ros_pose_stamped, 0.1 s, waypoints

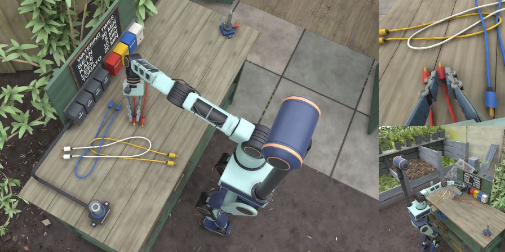R 611 20 35, -29 55 -78, 89 46 0, 18. Base. Camera 65 707 1777, 15 -40 -90, -89 -46 6
pose: {position: {x: 0.6115, y: 0.0204, z: 0.0346}, orientation: {x: -0.489, y: -0.806, z: -0.171, w: 0.285}}
gripper: {position: 0.0182}
base: {forward: 0.0000, left: 0.0000, turn_left: 0.000}

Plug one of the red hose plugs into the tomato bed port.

pose: {position: {x: 0.6136, y: 0.0151, z: 0.0497}, orientation: {x: -0.489, y: -0.807, z: -0.174, w: 0.282}}
gripper: {position: 0.0000}
base: {forward: -0.0002, left: -0.0001, turn_left: 0.000}
